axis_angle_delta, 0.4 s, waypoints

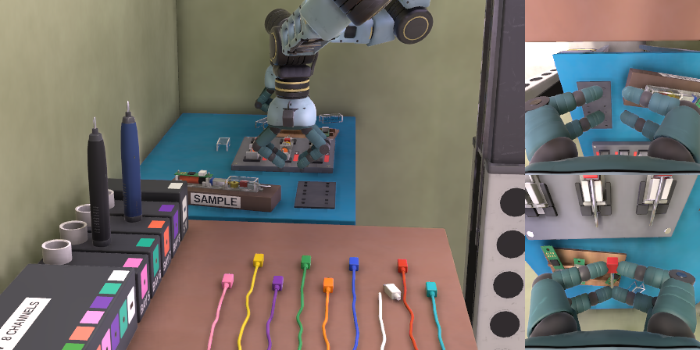R 348 -278 49, 1 -22 -98, 100 -2 1, 8, tips 19 -12 108, 19 12 108, -19 5 108, -19 -7 108. L 302 206 74, 0 0 -100, 100 -3 0, 20, tips 18 18 109, 19 -19 109, -19 -18 109, -19 18 109. Base. Camera 223 1682 526, 8 -95 -30, -100 -9 0

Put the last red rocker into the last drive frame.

right position: -7.7 7.9 -1.5; rotation: 0.20 0.28 0.94 2.1; gripper: 0.0; thumb: 0.0 0.3 -0.2; index: 0.0 -0.5 -0.3; middle: 0.0 -0.4 -0.3; ring: 0.0 0.4 -0.3
left position: 0.0 0.0 0.1; gripper: 2.0; thumb: 0.0 0.1 0.0; index: 0.0 0.0 0.0; middle: 0.0 0.0 0.0; ring: 0.0 0.0 0.0
base: 0.0 0.0 0.0
